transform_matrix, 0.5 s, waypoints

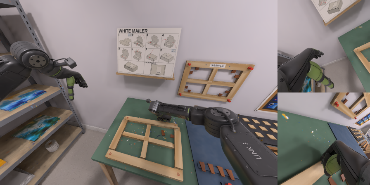R 600 -153 21, 1 1 -100, 50 -87 0, 0, tips 21 44 80, 17 48 125, 6 44 74, -10 40 66, -22 39 60. L 502 331 337, 1 0 -100, -100 0 -1, 96, tips 15 12 123, 21 -106 124, 4 -106 125, -13 -107 122, -28 -104 102. Base. Camera 113 6 590, 84 4 -54, 5 -100 0
right matrix: 0.866 0.501 0.006 0.600 0.501 -0.866 0.008 -0.153 0.009 -0.004 -1.000 0.021; gripper: 0.000; thumb: 0.021 0.044 0.080; index: 0.017 0.048 0.125; middle: 0.006 0.044 0.074; ring: -0.010 0.040 0.066; little: -0.022 0.039 0.060
left matrix: -0.003 -1.000 0.010 0.502 -1.000 0.003 -0.001 0.331 0.001 -0.010 -1.000 0.337; gripper: 0.096; thumb: 0.015 0.012 0.123; index: 0.021 -0.106 0.124; middle: 0.004 -0.106 0.125; ring: -0.013 -0.107 0.122; little: -0.028 -0.104 0.102
base: 0.000 0.000 0.000

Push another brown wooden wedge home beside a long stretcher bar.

right matrix: 0.866 0.500 0.006 0.591 0.500 -0.866 0.010 -0.151 0.010 -0.006 -1.000 0.037; index: 0.017 0.048 0.124
left matrix: -0.003 -1.000 0.010 0.502 -1.000 0.003 0.000 0.331 0.000 -0.010 -1.000 0.337
